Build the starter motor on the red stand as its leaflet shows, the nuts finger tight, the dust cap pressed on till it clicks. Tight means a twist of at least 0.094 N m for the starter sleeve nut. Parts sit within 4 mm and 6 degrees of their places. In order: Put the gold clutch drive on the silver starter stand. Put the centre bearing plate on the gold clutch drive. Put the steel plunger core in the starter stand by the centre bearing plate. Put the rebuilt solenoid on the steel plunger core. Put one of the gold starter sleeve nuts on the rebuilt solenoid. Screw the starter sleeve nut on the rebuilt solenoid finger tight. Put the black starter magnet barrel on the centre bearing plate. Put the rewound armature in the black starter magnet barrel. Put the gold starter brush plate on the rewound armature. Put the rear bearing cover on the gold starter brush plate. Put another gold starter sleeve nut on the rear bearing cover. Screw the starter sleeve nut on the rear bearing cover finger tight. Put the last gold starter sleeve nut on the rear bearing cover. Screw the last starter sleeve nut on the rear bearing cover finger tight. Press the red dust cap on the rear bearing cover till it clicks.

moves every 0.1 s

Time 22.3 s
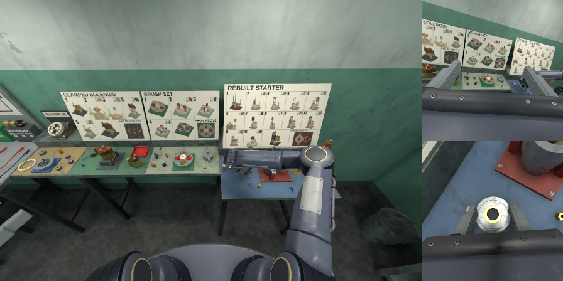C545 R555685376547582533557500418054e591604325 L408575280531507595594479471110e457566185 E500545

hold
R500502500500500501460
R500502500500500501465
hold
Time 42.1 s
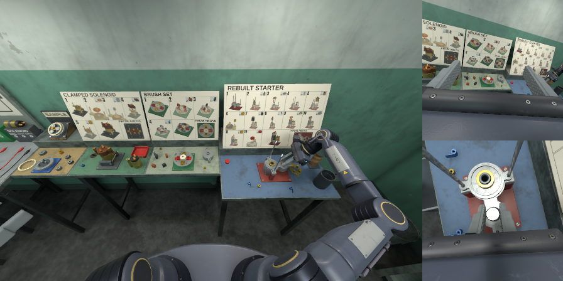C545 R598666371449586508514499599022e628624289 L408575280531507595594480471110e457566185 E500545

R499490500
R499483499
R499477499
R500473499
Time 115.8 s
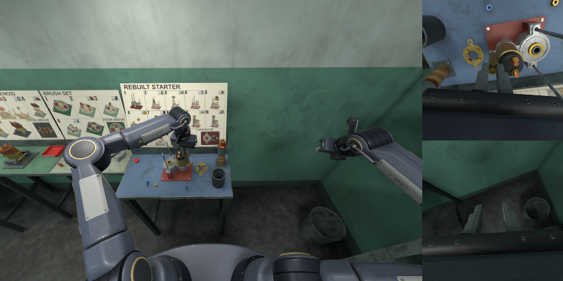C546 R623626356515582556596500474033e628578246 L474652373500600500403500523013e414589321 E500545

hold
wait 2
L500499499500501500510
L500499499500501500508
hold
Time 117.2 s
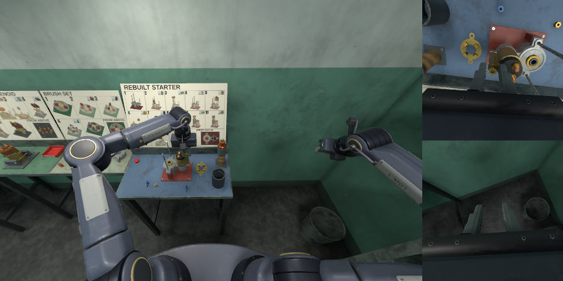C546 R623627356515582556596500474033e628578247 L474652373500600500401500485021e415588321 E500545

L499497500500445500500
L499497499500445500500
L499498499500445500500
L499498499500446500500
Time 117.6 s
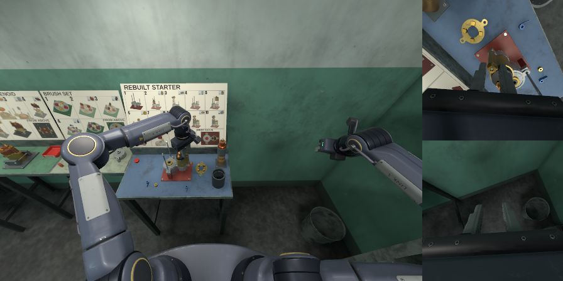C546 R623627356515582556596500474033e628578247 L473651373500600500440500420021e417583319 E500545

L500498499500445500500
L499497499501445500500e503492497
L499497499501444500500
L499498498500449500500
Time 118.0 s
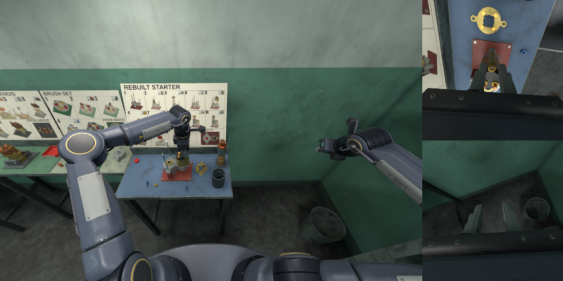C546 R623626356515582556596500474033e628578247 L473650373500600500514500401021e418579318 E500545

L500498499500467500500
L499499499500486500500
hold
hold
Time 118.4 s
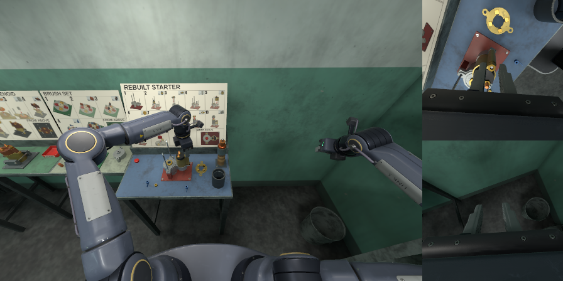C546 R623626356515582556596500474033e628578247 L473650373500600500543500410021e419578318 E500545

L500490499501500499500
L504481497501500498540
L517478490503499493540
L531483483506499488540
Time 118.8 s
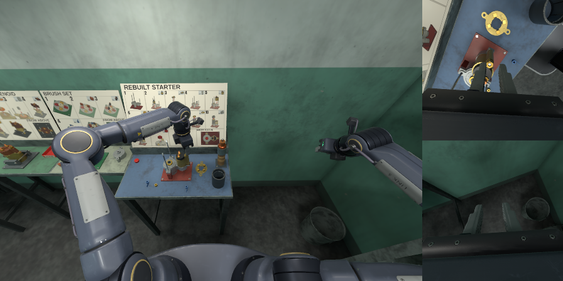C546 R623626356515582556596500474033e628578247 L475645372502600501543500410021e419575316 E500545

L539491479508498484540
L542501477508498483540
L543508477509498483539
L542512478509498484500
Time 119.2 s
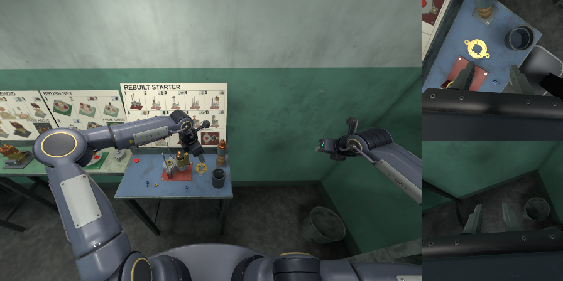C546 R623626356515582556596500474033e628578247 L491643364523597512546500411061e415572311 E500545

L540516479509497483500
L536520481509497484500
L530527484508498485500
L522529488506499488500
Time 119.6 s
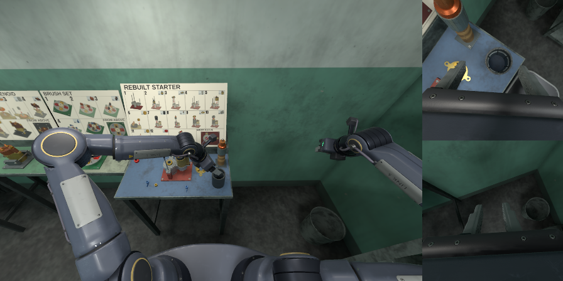C546 R623626356515582556596500474033e628578247 L508652355545586526549501413092e415572312 E500545

L512526493504500493500
L505518496502500497500
L500510498
hold
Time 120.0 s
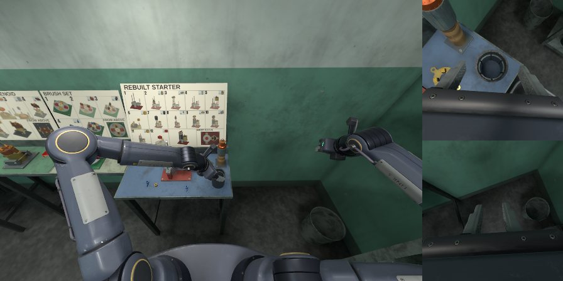C546 R623626356515582556596500474033e628578247 L512660353550582529550500413092e418574314 E500545

hold
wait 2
L499499500
L499499501
hold
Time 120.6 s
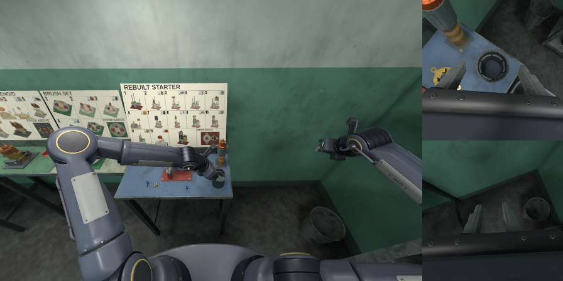C546 R623626356515582556596500474033e628578247 L512660354550582529550500413092e418574314 E500545

hold
hold
L505504502e503508507
L510509505e509511512
L510517504499500500500
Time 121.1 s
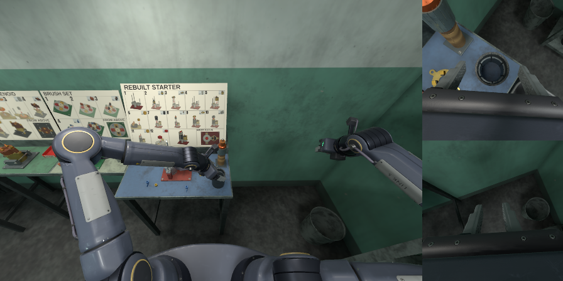C546 R623626356515582556596500474033e628578247 L514662355550582529550500413092e419576317 E500545

L505521502
L501517500
L499510500
hold
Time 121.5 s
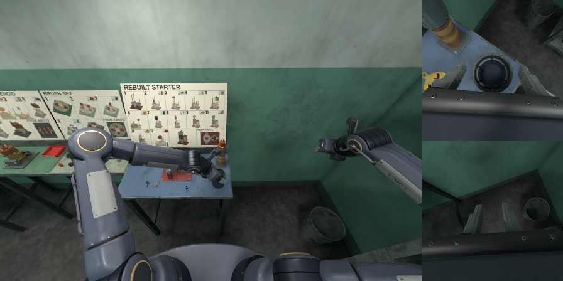C546 R623627356515582556596500474033e628578247 L515669356550582528550499413092e422580320 E500545

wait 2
L499499499500500500460
L499500499500500500460
L499500499501500500460
hold
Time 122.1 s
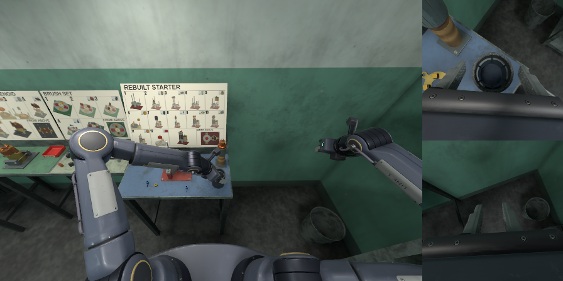C546 R623627356515582556596500474033e628578247 L515669356550582528550500413092e422580320 E500545

L499499499500500500460
L499499499500500500460
L499499499500500500490
L499499499500500500490
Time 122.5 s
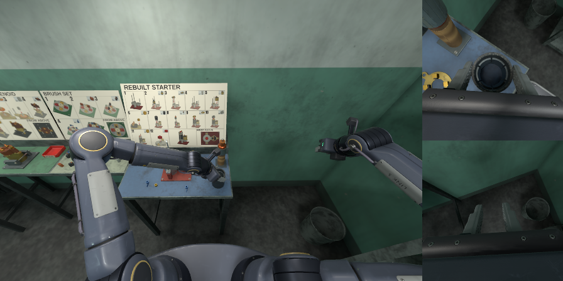C546 R623627356515582556596500474033e628578247 L515669356550582529550500413068e422580320 E500545

L499499499500500500490
hold
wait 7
L499493498
L499485498
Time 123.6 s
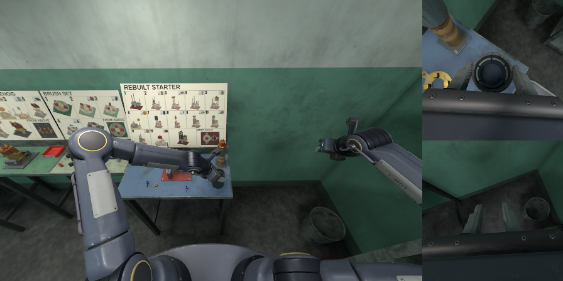C546 R623627356515582556596500474033e628578247 L515669356549582528550500413068e422579320 E500545

L501469499
L502457500500498499500
L507447504500493499500
L513443508501488500500
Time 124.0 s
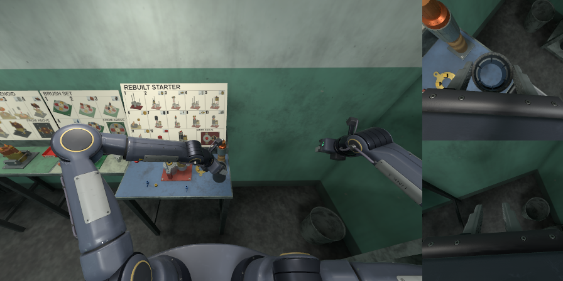C546 R623626356515582556596500474033e628578246 L516655356548583529553499415068e421572315 E500545

L518442510501484500500
L520443511501482499500
L520445511501482499500
L520446511501482499500
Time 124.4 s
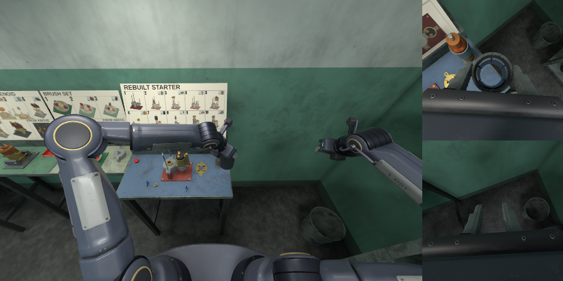C546 R623627356515582556596500474033e628578247 L525630361538583542574500433068e431561310 E500545

L520446511501482500500
L519449511501483500500
L515460508501489499500
L510472505501494499500
